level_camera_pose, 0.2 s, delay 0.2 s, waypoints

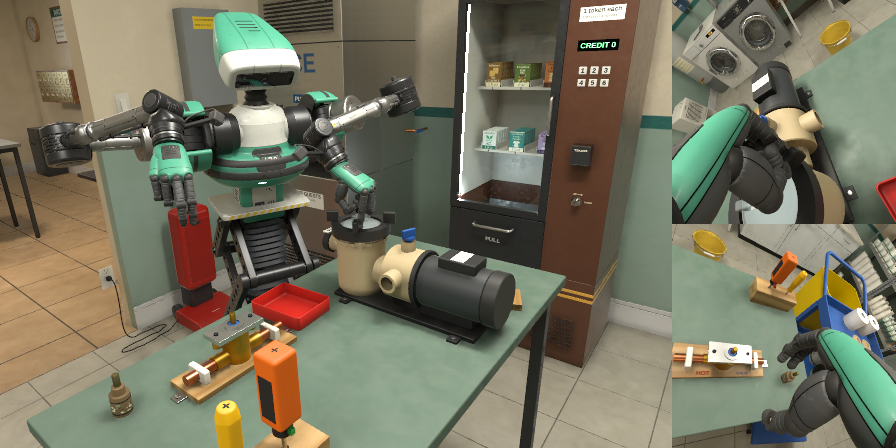R -304 280 888, -1 100 0, 34 0 -94, 59, tips 15 10 124, 24 84 126, 6 84 125, -10 40 66, -22 39 60. L 33 363 1035, 0 100 0, -85 0 53, 0, tips 21 -44 80, 16 -57 127, 6 -44 74, -10 -40 66, -22 -38 60. Base. Camera 573, -1 33 94, 100 4 0
R424570472499600500534500406059t500500500i500500500m500500500r500500500l500500500 L508591509500600500415500553000t500500500i500500500m500500500r500500500l500500500 B500500500

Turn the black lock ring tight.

R424570472499600500533500406060l501500500 L513590508500600500416500554000t501500500i506530487l500500501
